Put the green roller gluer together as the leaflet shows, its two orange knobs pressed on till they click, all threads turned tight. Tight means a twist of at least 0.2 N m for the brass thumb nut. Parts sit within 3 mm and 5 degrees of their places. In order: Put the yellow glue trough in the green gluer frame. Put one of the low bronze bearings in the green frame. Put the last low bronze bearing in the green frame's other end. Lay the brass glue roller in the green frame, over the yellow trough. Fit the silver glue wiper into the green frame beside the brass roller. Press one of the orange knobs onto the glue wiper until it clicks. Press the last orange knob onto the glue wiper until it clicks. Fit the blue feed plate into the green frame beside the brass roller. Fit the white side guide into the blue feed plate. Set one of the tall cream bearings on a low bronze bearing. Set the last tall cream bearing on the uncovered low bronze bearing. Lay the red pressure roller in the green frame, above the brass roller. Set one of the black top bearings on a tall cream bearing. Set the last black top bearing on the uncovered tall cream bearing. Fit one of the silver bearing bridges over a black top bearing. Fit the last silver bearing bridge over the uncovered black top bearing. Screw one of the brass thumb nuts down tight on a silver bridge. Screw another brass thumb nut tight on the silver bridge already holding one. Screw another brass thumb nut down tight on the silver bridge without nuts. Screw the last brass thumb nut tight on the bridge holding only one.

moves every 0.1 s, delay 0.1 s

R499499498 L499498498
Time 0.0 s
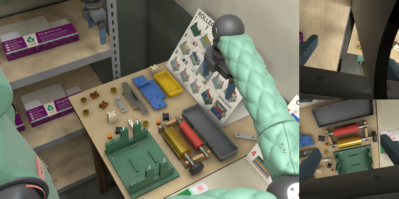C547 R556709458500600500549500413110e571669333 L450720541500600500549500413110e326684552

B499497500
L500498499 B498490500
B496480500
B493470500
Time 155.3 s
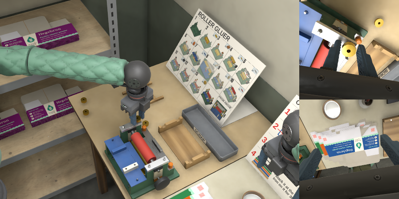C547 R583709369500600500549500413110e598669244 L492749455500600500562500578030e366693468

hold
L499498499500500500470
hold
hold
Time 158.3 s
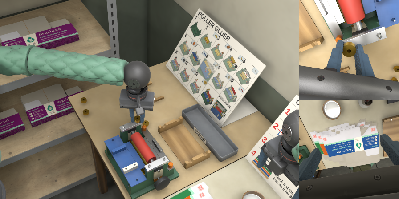C547 R583708369500600500549500413110e598669244 L492749455500600500402500521023e366692468

L500498499500558500500
L500498499500559500500
L500498499500555500510e505500502
L500498499500535500508
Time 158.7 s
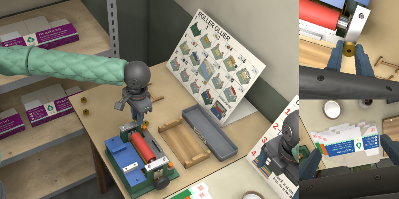C547 R583708369500600500549500413110e598669244 L491749455500600500450500587023e366693468

hold
L499498499500502500500
L499498499500496500500
L499498499500477500500
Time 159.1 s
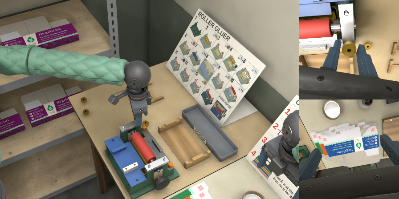C547 R583709369500600500549500413110e598669244 L492749455500600500479500598031e366692468

L500498498500455500500
L500498498500444500500
L500498498501443500500
L499499499501443500500
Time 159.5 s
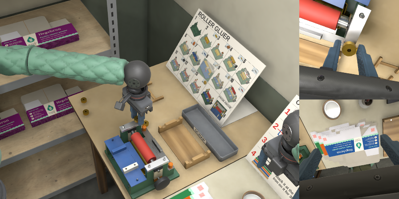C547 R583708369500600500549500413110e598669244 L492749455500600499432500573031e366692468

L499498499500442500500e506499502
L500498499500442500500
L500497499500442500500
L500498498500443500500
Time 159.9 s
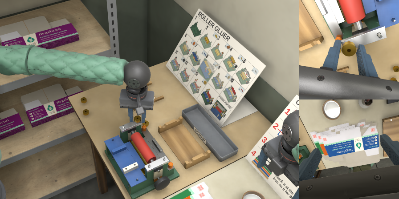C547 R583709369500600500549500413110e598669244 L492749456500600500400500499031e366692468

L499498499500443500500
L499499499500442500500
L500498499500443500500
L500498498500442500500e507499502
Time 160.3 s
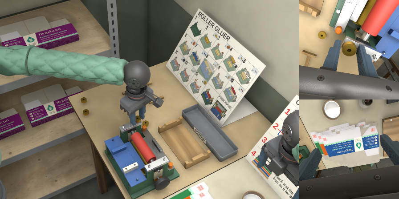C547 R583708369500600500549500413110e598669244 L491749456500600500434500425031e365693468

L500499498500442500500
L499498499500442500500
L499499499500443500500
L499498499500442500500
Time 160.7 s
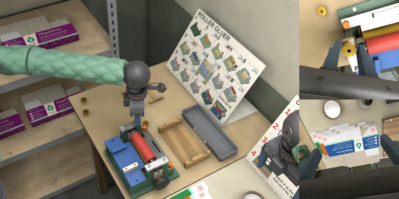C547 R583709369500600500549500413110e598669244 L492749455500600500511500401031e365692468

L500498498500443500500
L500498498500442500500
L500498498500442500500
L500498499500443500500e506500502
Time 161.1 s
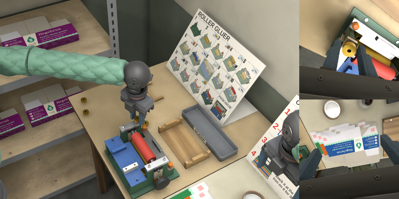C547 R583708369500600500549500413110e598669244 L492749455500600500582500442031e366693468

L499498499500443500500
L499498499500441500500
L499499498500443500500
L500498499500442500500
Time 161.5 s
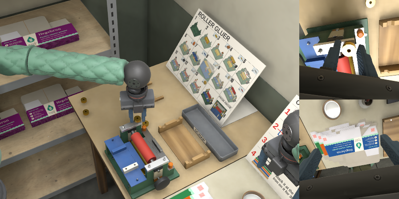C547 R583708369500600500549500413110e598669244 L491749455500600500598500521031e366692468

L500498499500446500500
L500498498500466500500
hold
hold
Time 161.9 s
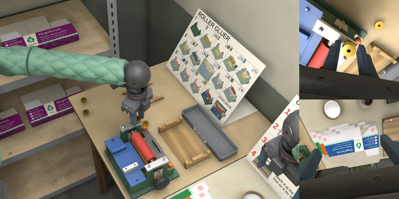C547 R583709369500600500549500413110e598669244 L492749455500600500560501580031e366693468

L499498499501500500470
hold
hold
hold
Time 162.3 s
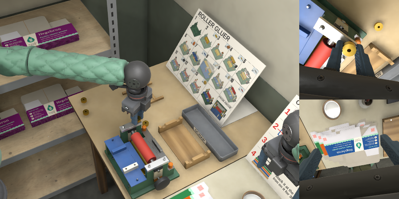C547 R583708369500600500549500413110e598669244 L492749455500600500558500581023e366693468

hold
hold
L500499499500523500500e505500502
L500499499500547500500
L500499499500556500500
